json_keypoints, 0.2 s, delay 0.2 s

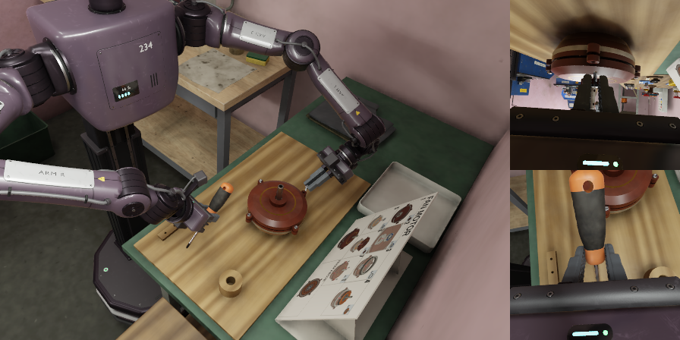R 420 -7 158, -1 67 -75, 100 0 -1, 26. L 503 312 104, -23 -79 -57, 96 -28 0, 9. Base. Camera 865 -371 924, -45 53 -72, 70 71 8
{"right": {"points": [420.3, -87.4, 247.9, 396.6, -7.4, 158.7, 442.5, -7.5, 158.3]}, "left": {"points": [530.9, 407.5, 171.9, 517.3, 308.3, 104.1, 489.0, 316.6, 104.0]}, "base": [0.0, 0.0, 0.000]}

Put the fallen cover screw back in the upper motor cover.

{"right": {"points": [420.2, -87.5, 248.2, 409.5, -7.5, 158.8, 429.5, -7.5, 158.7]}, "left": {"points": [527.6, 407.3, 168.7, 509.5, 309.5, 100.9, 490.0, 315.2, 100.8]}, "base": [0.0, -0.1, 0.000]}
